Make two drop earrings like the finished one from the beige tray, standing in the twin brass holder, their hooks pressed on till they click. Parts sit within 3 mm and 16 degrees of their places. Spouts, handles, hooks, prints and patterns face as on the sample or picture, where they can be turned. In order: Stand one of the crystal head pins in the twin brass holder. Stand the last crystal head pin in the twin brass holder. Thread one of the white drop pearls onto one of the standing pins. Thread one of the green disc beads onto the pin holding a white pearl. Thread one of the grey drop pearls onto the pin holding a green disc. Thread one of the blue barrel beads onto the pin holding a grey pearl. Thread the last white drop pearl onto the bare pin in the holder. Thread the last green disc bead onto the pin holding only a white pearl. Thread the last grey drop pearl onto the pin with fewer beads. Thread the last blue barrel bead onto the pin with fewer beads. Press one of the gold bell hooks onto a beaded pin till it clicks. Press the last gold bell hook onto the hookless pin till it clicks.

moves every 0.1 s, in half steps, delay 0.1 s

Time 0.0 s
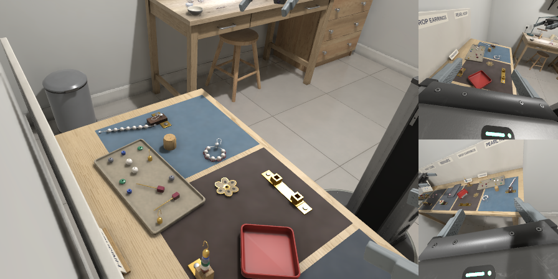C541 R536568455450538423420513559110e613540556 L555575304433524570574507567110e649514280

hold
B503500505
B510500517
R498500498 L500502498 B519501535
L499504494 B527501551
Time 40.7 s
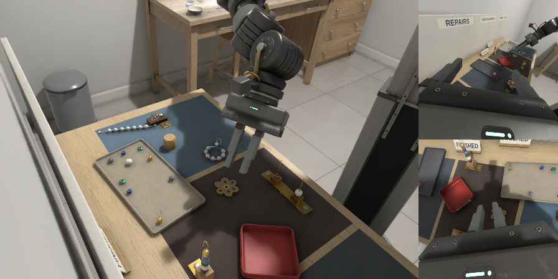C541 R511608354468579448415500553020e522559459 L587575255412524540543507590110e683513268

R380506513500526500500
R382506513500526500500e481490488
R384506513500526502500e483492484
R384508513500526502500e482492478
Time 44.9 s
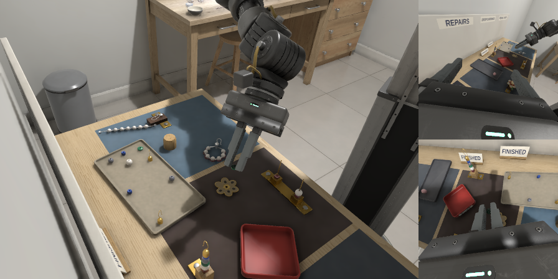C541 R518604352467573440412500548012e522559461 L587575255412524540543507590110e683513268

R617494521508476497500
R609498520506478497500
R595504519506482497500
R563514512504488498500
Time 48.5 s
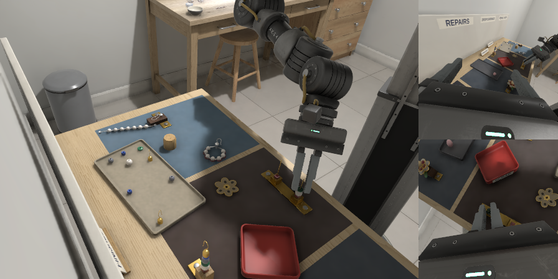C541 R549617350484579440404500527012e534567456 L587575255412524540543507590110e683513268

hold
hold
hold
hold
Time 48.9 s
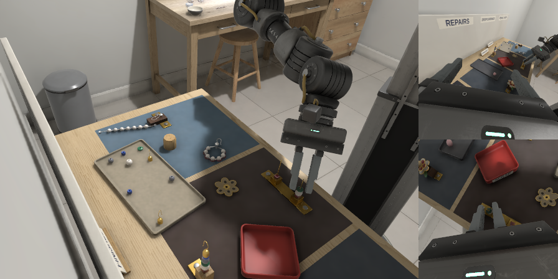C541 R549618350484579440404500527019e534567456 L587575255412524540543507590110e683513268

R500488500
R500466500
R496452500
R492450501500502500500e494496501
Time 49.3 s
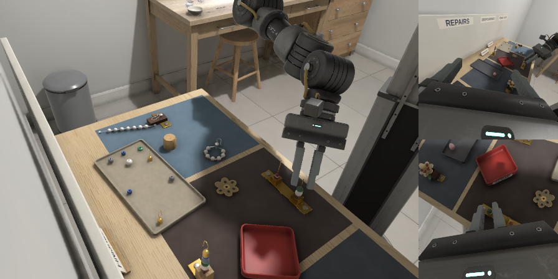C541 R549613350484578440404500527019e533567456 L587575255412524540543507590110e683513268

R474460504500508500500
R447476509500514500500
R416492514500522500500
R396504520500526500500
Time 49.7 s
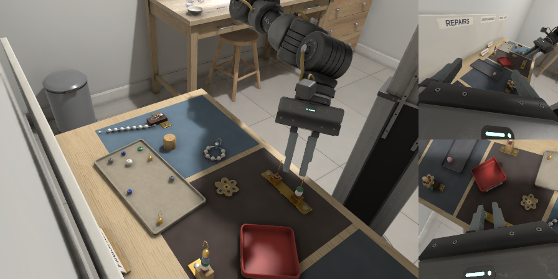C541 R539606352478579442407500536019e530564458 L587575255412524540543507590110e683513268

R389510522500528500500e484486521
R387510521500528500500e487490515
R387508521502528500500e487490509
R387508521502528500500e484490504
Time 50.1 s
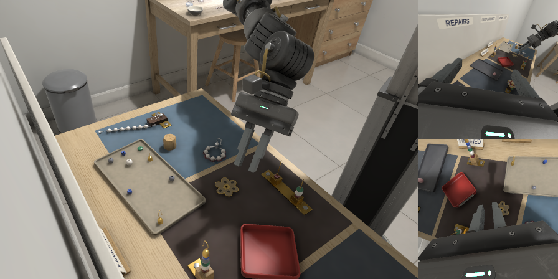C541 R516608356467579448416500554019e526562462 L587575255412524540543507590110e683513268

R385510523500530500500e484490500
R387512521500530500500e486492497
R396516520500526500500e487494493
R412524518500524500500e489496489
